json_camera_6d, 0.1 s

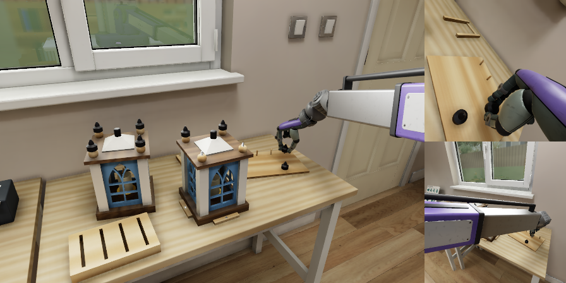R 273 24 1029, -1 90 44, -72 -32 62, 18, tips 15 29 122, 23 61 122, 6 63 122, -8 29 69, -17 30 60. Base. Camera 550, 1 -90 -44
{"arm": {"position": [0.273, 0.024, 1.029], "rotation": [-0.693, 0.312, -0.650, -0.721, -0.316, 0.617], "gripper": 0.018, "thumb": [0.015, 0.029, 0.122], "index": [0.023, 0.061, 0.122], "middle": [0.006, 0.063, 0.122], "ring": [-0.008, 0.029, 0.069], "little": [-0.017, 0.030, 0.060]}, "base": [0.000, 0.000, 0.000]}

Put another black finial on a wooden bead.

{"arm": {"position": [0.245, 0.009, 0.980], "rotation": [-0.558, 0.362, -0.747, -0.830, -0.256, 0.495], "gripper": 0.003, "thumb": [0.016, 0.043, 0.118], "index": [0.023, 0.056, 0.121], "middle": [0.006, 0.057, 0.120], "ring": [-0.008, 0.028, 0.065], "little": [-0.016, 0.031, 0.058]}, "base": [0.000, 0.000, 0.000]}
